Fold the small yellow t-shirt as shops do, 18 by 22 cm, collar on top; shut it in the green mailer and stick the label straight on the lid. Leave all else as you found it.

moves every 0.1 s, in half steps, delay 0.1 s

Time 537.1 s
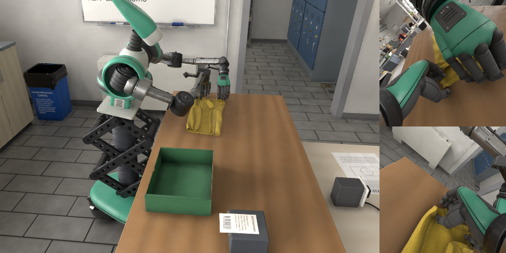C529 R519694688500600504509496599032t515524624i521571625m504571625r487571622l472574609e492658583 L547695682499599486509514599033t515477624i521429625m504429625r487428622l472426609e477656743

R501506502487500500500t500502500i500498500m500498500r500497500l500498500e511474513 L499504498506500500500t501487497i500507498m500503499
R500506500t501505499i500498500r500495500l500495500 L499504498t502474492i500513497m500507498
Rt501515497i500493499m500496499r500496500l500496500e508484497 L499504498t503472490i499515496m500508498r500503500l500503500
R499504496t500504500i500496500m500495500r500497500l500497500 Lt504469484i499518494m500511497
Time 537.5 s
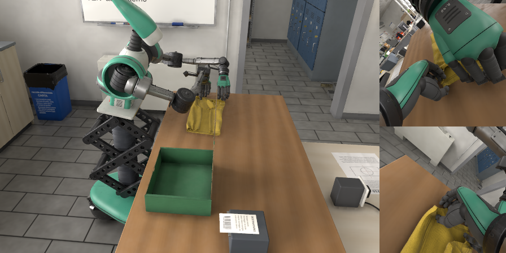C529 R519694688500600498509502600028t515525624i521568625m504568625r487567622l472569609e494655585 L547696681499599489509511599016t516465622i521436624m504432624r487434622l472432609e477656743

R501504496t501513497i500493499m500496499r500497500l500497500e505488490 L499502496t503478489i499514495m500510498r500504500l500504500
R500504494t503525489i499486495m500492497r500496500l500496500e503492490 L501502496i500516494m501508498r500505500l501505500
R500504494t505537480i499479491m500488495r500496500 L500500494i500517494m501507498
R499502496503500501500t504531483r500496500l501496500 Lt503481490i499519493m501508498r500504500l500505500
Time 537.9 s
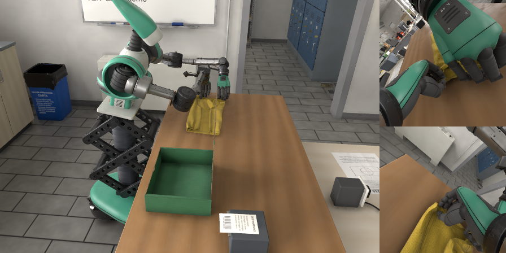C529 R519695687500600498509502600006t516540621i521559624m504563624r487562622l472565609e495652584 L547696681499599489509511599000t517450617i520440624m504440623r487438622l472436609e477656743

R499500496t504525486i499484493 L498500494t502481489i498520492m500508497r500504500
R499500496502500499500t504525485i499482493m501492497r500498500l500497500 Lt503480488i499521492m500509497l500503500
R499500496t504526485i499481492m501491497r500498500 L501502496t504479487i500522491m500509497r500503500l500503500
R499500496502500499500i500480492m501490497r500497500l500498500 L501502496t503478487i500523491
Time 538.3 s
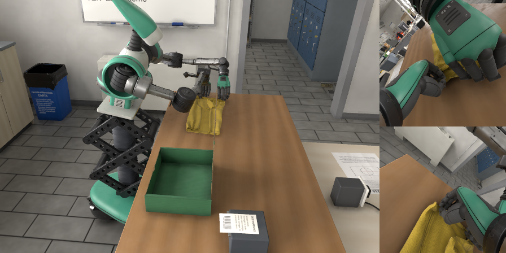C529 R519695687500600499509501600000t516546619i519559624m504560623r487559622l473560609e494653582 L547696680499599489509511599000t517449618i520440624m504442623r487443622l472441609e477656743

R501500496t505527484i501479491l500498500 L499502496m501508497r500502500l500502500
Rm501490496l500498500 Lt504478487i504523491r500502500l500502500
Rm501490496r500498499l500498500 L499502498i504524490m502507497r500502500
Rt506528484i503478491m500489496 Lt504477486r500502500l500502500
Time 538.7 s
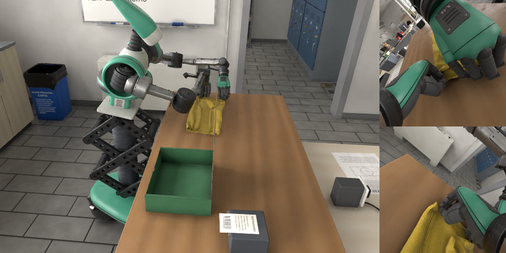C529 R519695686500600500509500600000t514546620i517559624m504558624r487556622l472558609e494653581 L547696679499599489509511599000t517448618i516441625m503446623r487445622l472443609e478656742

Lm501508497
Rt506528483i503477491r500498500l500499500 Li501525489
Rt507529482i504476490m501489495l500498500 Lt502477485r500501500
Ri504476490r500498500 Li500526489m501507497l500501500
